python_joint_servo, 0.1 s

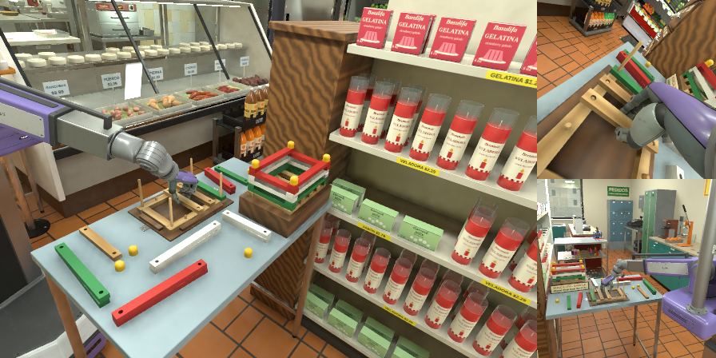R joints -14 78 126 37 -64 -77, 637 253 37, 1 0 -100, 21 98 0, 21, tips 14 28 122, 24 64 123, 6 64 124, -8 28 65, -17 31 56. Torso joints 704. Base. Camera 1197 -479 656, -29 81 -50, 92 39 9
arm.servo_j([-0.238, 1.360, 0.126, 0.641, -1.124, -1.336])
arm.gripper.move(0.021)
arm.move_thumb(0.014, 0.028, 0.122)
arm.move_index(0.024, 0.064, 0.123)
arm.move_middle(0.006, 0.064, 0.124)
arm.move_ring(-0.008, 0.028, 0.065)
arm.move_little(-0.017, 0.031, 0.056)
torso.move(0.704)
base.move(0.000, 0.000, 0.000)

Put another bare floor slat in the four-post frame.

arm.servo_j([-0.239, 1.359, 0.126, 0.641, -1.123, -1.337])
arm.gripper.move(0.022)
arm.move_thumb(0.015, 0.028, 0.122)
arm.move_index(0.024, 0.065, 0.123)
arm.move_middle(0.006, 0.064, 0.123)
arm.move_ring(-0.008, 0.029, 0.065)
arm.move_little(-0.016, 0.031, 0.056)
